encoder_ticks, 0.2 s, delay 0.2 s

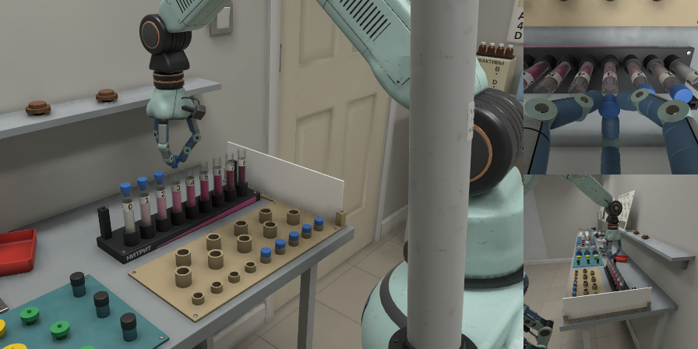R joints -5 34 85 -1 54 -55, 551 46 173, 0 0 -100, 50 87 0, 15, tips 0 -17 146, 13 7 146, -14 8 146. Torso joints 282. Base. Camera -225 615 546, 62 -67 -40, -73 -68 1
1995,2433,3013,2042,2662,1418,15,0,-17,146,13,7,146,-14,8,146,282,0,0,2048

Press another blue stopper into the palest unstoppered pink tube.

1995,2438,3020,2041,2648,1420,1,0,-2,138,-6,-4,134,5,-3,135,282,0,0,2048
